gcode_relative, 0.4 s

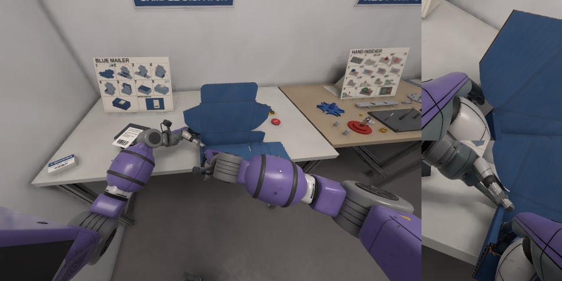R 430 99 879, -2 24 -97, 97 24 4, 74, tips 15 4 124, 22 93 125, 4 92 125, -13 88 121. L 547 147 923, 15 -88 -44, -91 -30 28, 96, tips 21 15 122, 21 -106 124, 4 -107 125, -13 -106 122. Base. Head 12 47. Camera 130 16 1381, 67 14 -73, 21 -98 0

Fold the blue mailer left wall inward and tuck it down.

T1 G91 G1 X1.6 Y-5.2 Z0.2 A0.0 B0.0 C0.0 S70.0
T1 M100 (index) -1.3 -2.7 -0.1
T1 M100 (middle) 0.3 -1.4 -0.2
T1 M100 (ring) -0.2 1.2 0.8
T2 G91 G1 X0.2 Y-0.4 Z-15.5 A0.3 B0.0 C0.0 S96.0
T2 M100 (thumb) -2.6 -2.2 0.4
